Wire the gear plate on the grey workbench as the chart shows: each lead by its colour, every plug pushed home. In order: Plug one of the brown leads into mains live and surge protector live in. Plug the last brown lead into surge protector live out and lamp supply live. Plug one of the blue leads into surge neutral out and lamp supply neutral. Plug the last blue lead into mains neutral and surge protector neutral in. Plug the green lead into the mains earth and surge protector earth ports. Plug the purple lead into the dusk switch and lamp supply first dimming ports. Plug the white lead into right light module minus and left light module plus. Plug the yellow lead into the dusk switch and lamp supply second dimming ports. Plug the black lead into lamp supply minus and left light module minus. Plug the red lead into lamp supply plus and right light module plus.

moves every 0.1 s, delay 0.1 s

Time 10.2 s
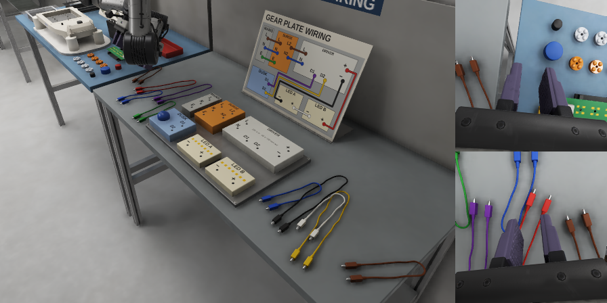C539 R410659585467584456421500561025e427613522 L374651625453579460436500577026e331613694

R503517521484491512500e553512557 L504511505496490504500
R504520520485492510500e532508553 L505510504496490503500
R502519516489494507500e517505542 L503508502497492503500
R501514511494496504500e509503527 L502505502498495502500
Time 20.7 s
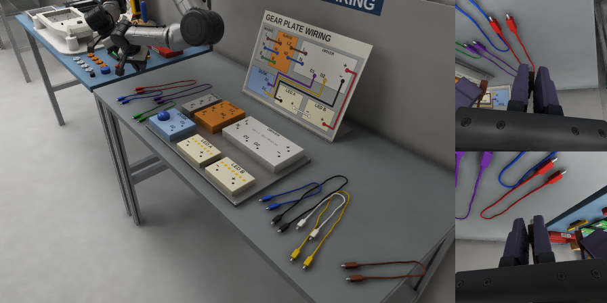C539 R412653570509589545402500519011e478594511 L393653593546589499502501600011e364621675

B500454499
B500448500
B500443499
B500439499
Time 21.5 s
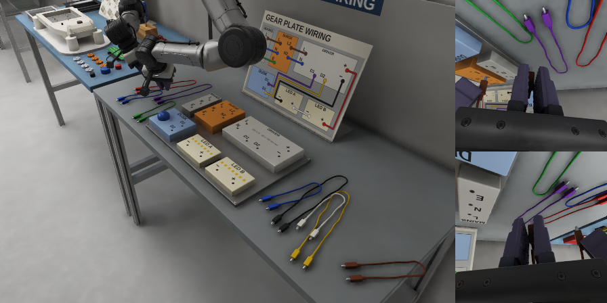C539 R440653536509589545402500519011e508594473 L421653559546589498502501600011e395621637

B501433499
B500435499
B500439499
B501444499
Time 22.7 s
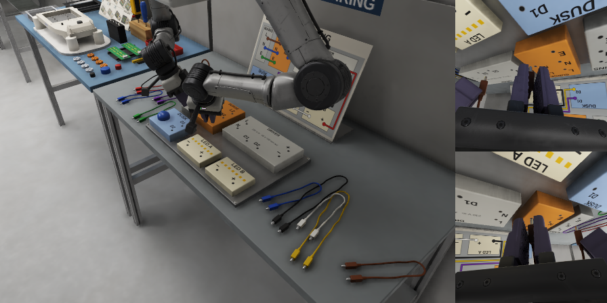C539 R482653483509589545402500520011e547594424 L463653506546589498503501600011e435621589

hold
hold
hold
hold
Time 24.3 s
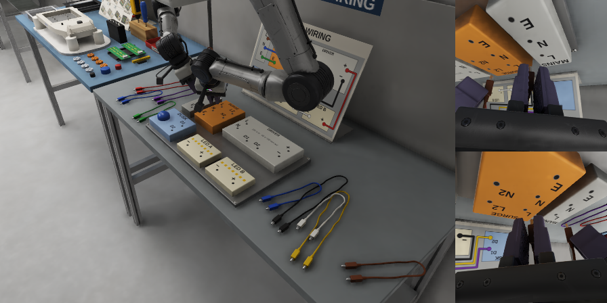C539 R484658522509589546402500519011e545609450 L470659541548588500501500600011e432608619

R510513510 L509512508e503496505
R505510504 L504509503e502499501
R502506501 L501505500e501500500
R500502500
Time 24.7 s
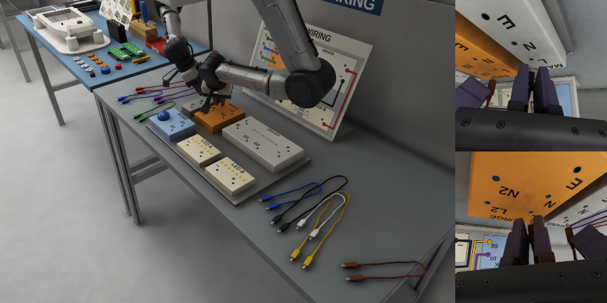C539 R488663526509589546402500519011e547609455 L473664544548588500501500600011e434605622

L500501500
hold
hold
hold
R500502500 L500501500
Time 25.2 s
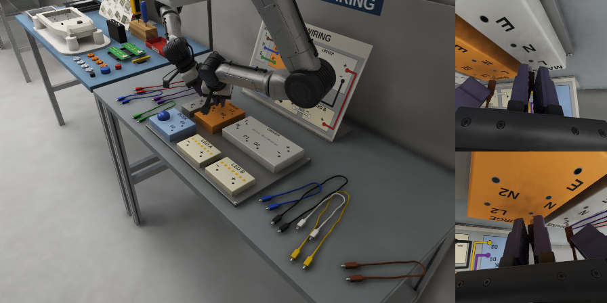C539 R488663526509589546402500519011e547609455 L473664544548588500501500600011e434606622

R500504500 L500503500
R500505500 L499505499
R500505499 L499505499
R500505499 L500505500
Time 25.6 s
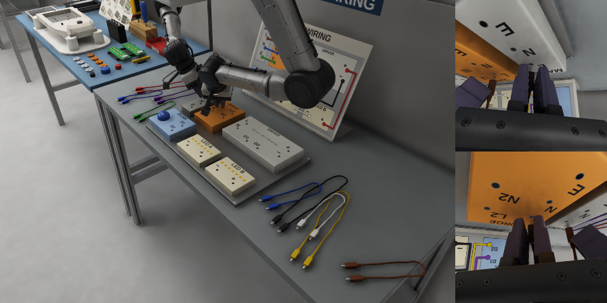C539 R488665526509589546402500519011e547609454 L473666544548588499501500600011e433606622

R500505500 L501505501
R500505500 L500505500
R500506500 L500506500
R500507500 L500507500
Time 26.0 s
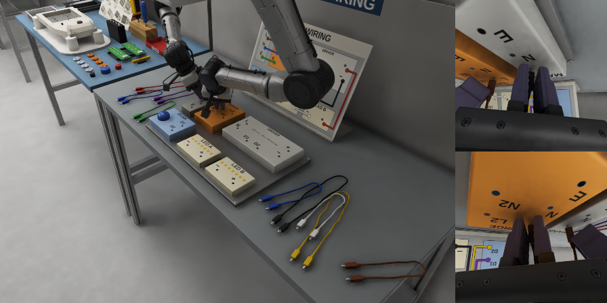C539 R488667526509588546402500519011e546609454 L473668544548588500501500600011e433606621

R500508500 L500507500
R500508500499499500500 L500508500
R500507500 L500507500
R500507500
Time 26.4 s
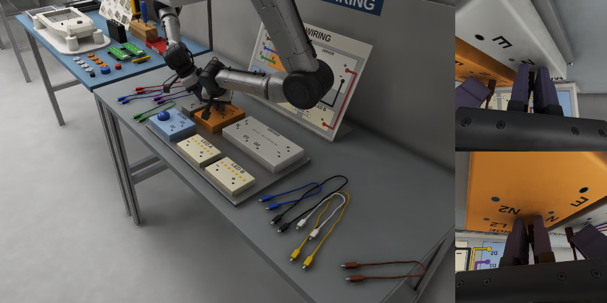C539 R488668526509588547402500518011e546609454 L473669544549587500501500600011e433606621

R500500500499500500500 L500500500500500501500
hold
hold
hold
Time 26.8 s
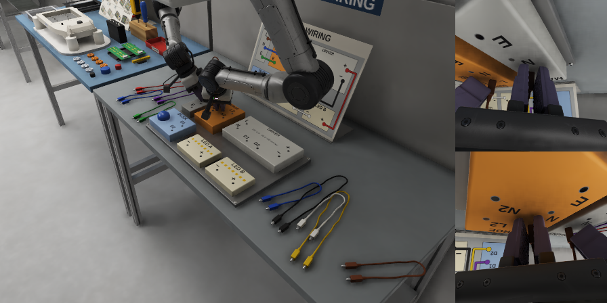C539 R488668526509588546402500518011e546609454 L473669544548587499501500600011e432607621

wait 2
R500500500500500500514 L499500500500500500514
R500500500500500500512 L499500501500500500512
hold
L500500500500500501500
L500500500
hold
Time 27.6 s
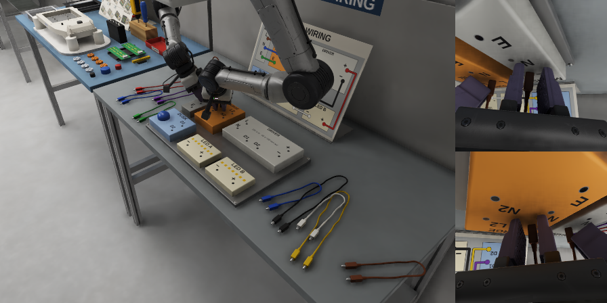C539 R488668526508588546402500518023e546609454 L473669544548588499501500600023e432606621

R499499498 L498499500
R499497496 L495497500
R498494490 L490494500
R497490484500500500506 L484490501500500500506
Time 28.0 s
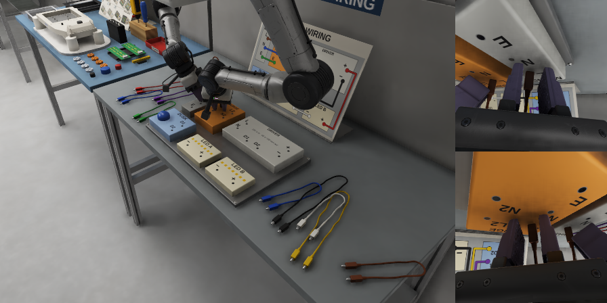C539 R488668525509588546402500518023e546609453 L472669544548588499501500600023e432606621

R495486478498501500500 L478485498500499501500
R494481473496503501500 L476481494500497503500e488501499
R494481469493506502500 L479481488500494508500e494506490
R494483466488510503497 L484483479499490514506e499514478
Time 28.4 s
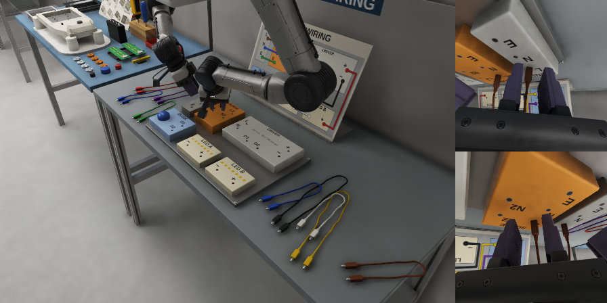C539 R486661516509590543402500520029e546607446 L463662543546589500499500600023e426606622

R493486465483513505500 L487486472498487518496e502519468
R493489464481515507500 L489488469498486520500
R493490465481516508507e493497487 L491488468496485521500
R494490465481516509500 L492489468495484521507
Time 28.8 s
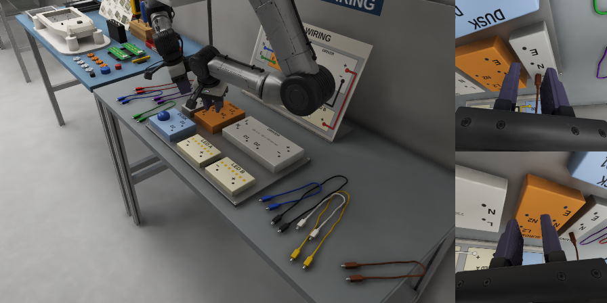C539 R483655500507598520407499538026e542605438 L457655532522598504481500598029e426613609

R495491466482515510500 L492490471494485520500
R496492467483514511500 L492491472493486518500
R496494473486512509500 L493493478493488515500
R498496481491509506500 L496496485495492510500
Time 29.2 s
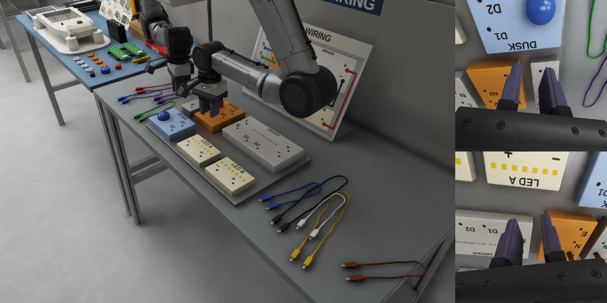C539 R481651487496600495417500556026e542601431 L454651520494600497461500592025e424619594

R498498490495505504500 L497498492497495506500e500502493
R500499496 Le502501498
hold
R500500501
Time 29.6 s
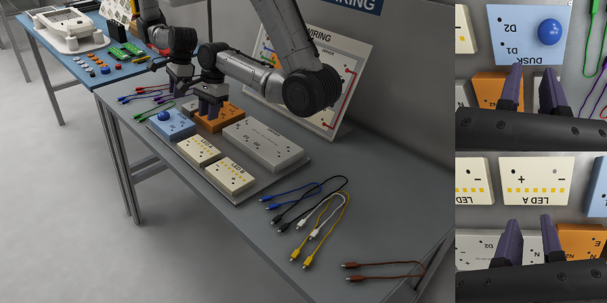C539 R480649479486598484424500565026e542599427 L452649514481598489451500587026e423620590

L500500500
B500499499
B500494498
B500487495
B500480492
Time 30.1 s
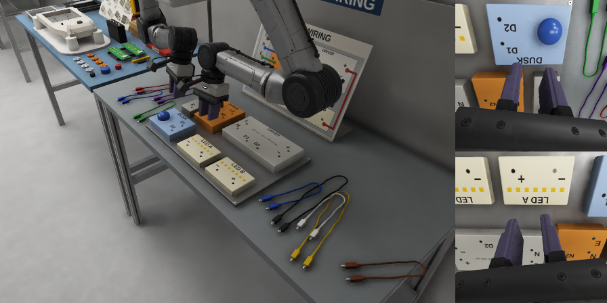C539 R481649479486598484424500565026e542599426 L452649514481598489451500587026e423620589

B500474490
B501468487
B502463485
B502457483
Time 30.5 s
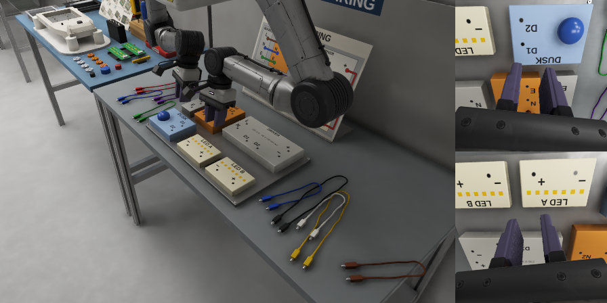C539 R486649470486598484426500568026e547599415 L459649505481598490454500589026e433620582

B502452481
B504447478
B506443477
B506439476
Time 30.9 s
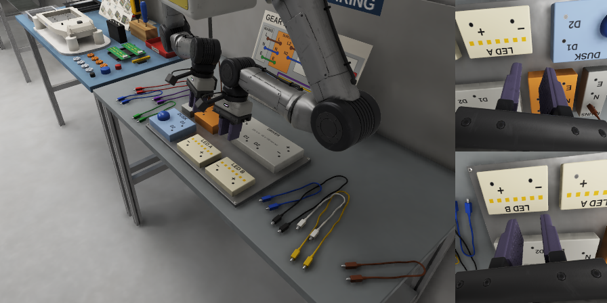C539 R497649452485598485431500572026e554599394 L472649489481598491459500591026e450620567

B507436474
B510434473
B512432473
B513431472
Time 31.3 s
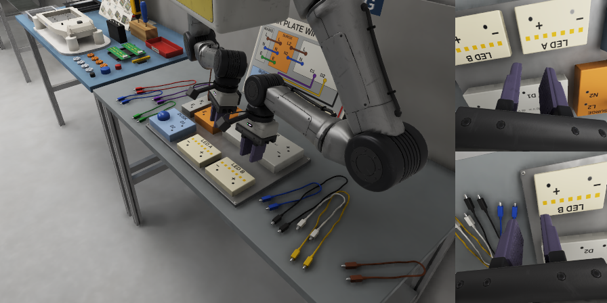C539 R512649428484598486436500577026e565599366 L490649467480598492467500594026e474620547

B514430472
B516431472
B518432472
B518433472
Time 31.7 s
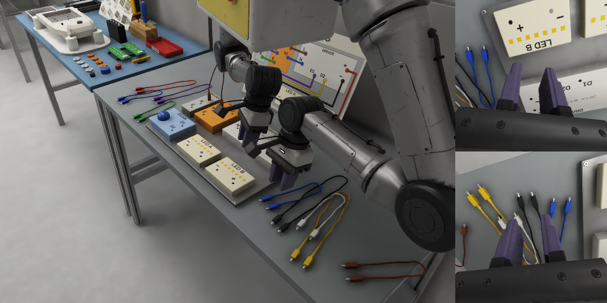C539 R527649406483598487442500582026e575599336 L508649446479598494474500597026e501620524

B519435473
B520438474
B520442476
B521446477
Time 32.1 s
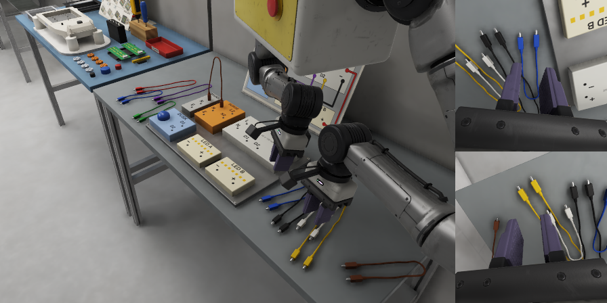C539 R545649378482598489450501587026e585599308 L530649420479598496483500599026e527620501

B520450479
B518455480
B517460482
B516465485
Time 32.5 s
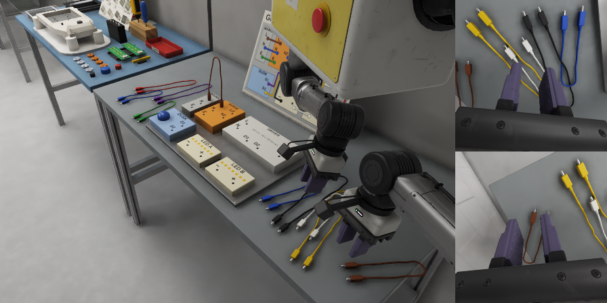C539 R557649359481598490456501590026e593599286 L545649402479598497490500599026e548620483

B514470487
B511476489
B509482492
B506488495
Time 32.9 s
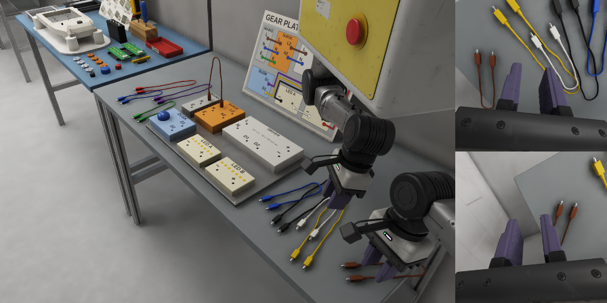C539 R565649347481598491460501592026e598599273 L555649390479598498494500600026e561620471

B503494497
hold
hold
hold
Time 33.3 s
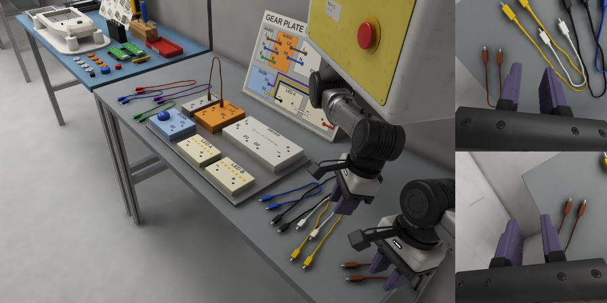C539 R567649344481598491461500592026e599599270 L557649388479598499495500600026e564620469

hold
hold
hold
R505501498499500503500 L502503499500500504500
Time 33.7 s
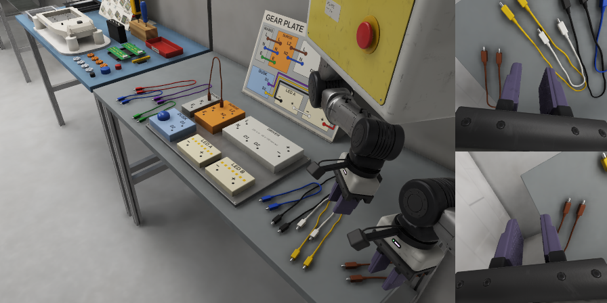C539 R567649344481598491461500592026e599599270 L557649388479598499495500600026e564620469

R511503496498500506500 L505507498500500510500
R521506494496499510500 L511514498500501517500
R527508491494499515500 L514519497499501523500
R533509490492499519500 L516521496499500526500
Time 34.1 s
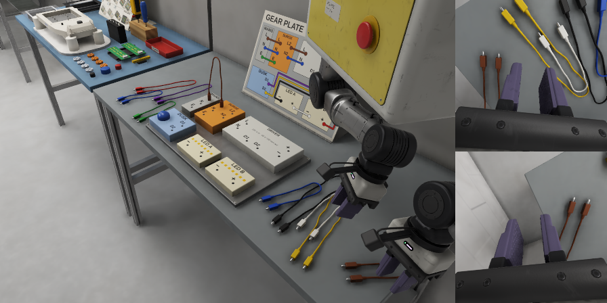C539 R571651343472595488461500592026e603597269 L559653387464593499496500600026e565620468

R536510489491499520500 L515523495499500527500
R535509490492500519500 L513525496499501525500
R530508490493500517500 L511525497499501521500
R521506493495499513500 L508520497499500514500
